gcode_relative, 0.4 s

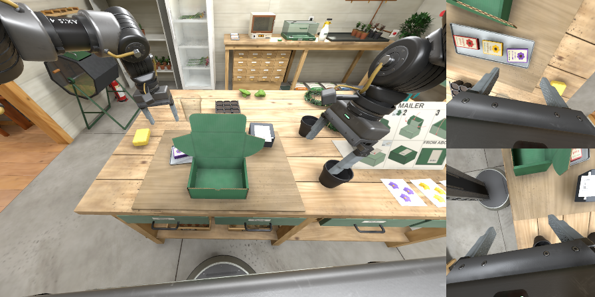R 370 -286 287, 0 21 -98, 100 0 0, 110. L 622 188 229, 2 -9 -100, -2 100 -9, 86. Base. Camera 129 -6 581, 67 -5 -74, -7 -100 0

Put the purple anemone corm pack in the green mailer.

T2 G91 G1 X10.8 Y-2.4 Z-31.8 A-0.6 B3.1 C30.2 S86.0
